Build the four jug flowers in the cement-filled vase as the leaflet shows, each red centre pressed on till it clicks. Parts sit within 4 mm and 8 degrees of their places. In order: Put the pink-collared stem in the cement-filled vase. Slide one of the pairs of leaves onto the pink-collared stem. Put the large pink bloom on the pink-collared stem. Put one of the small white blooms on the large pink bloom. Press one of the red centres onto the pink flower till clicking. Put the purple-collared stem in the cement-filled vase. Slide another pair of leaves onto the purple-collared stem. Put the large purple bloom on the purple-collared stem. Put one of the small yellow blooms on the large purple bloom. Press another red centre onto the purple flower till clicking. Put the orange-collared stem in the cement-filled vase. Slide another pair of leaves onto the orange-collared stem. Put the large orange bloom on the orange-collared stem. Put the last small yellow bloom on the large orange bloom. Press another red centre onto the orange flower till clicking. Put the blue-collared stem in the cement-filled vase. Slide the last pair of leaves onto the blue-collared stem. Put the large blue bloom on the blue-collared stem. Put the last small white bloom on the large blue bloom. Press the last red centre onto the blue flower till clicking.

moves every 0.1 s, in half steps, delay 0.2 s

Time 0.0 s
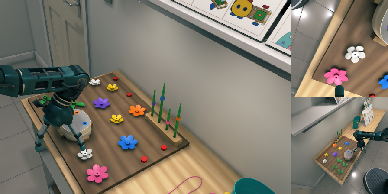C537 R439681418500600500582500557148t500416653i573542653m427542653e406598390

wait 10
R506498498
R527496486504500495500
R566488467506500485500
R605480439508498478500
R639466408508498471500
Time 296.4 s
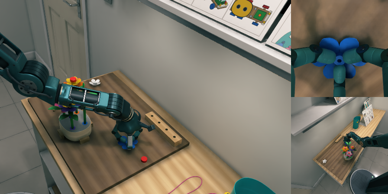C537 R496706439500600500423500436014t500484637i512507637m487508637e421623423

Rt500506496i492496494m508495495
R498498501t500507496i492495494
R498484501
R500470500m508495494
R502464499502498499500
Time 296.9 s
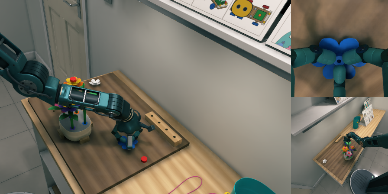C537 R495706439500600500423500436012t500485636i512507636m487507636e421623423

R500466500
R500478500
hold
hold
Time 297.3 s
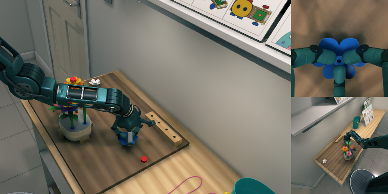C537 R495700439501600500424501435012t500485636i512507636m487507636e418625422

hold
hold
R500490500e503488500
R500472500e503470500
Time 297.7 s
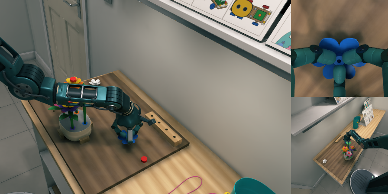C537 R495698439500600500424500435012t500485636i512507636m487507636e418626422

R500458500e503458500
R500454500e500456500
R498456501e500458500
R498466501e503462500
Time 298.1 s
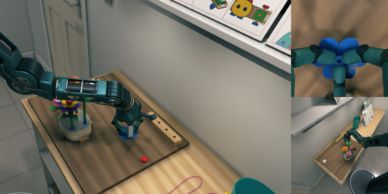C537 R495691439500600500424500435012t500485636i512507636m487507636e418620422

R500482500e503476500
Re503494500
hold
R500500500
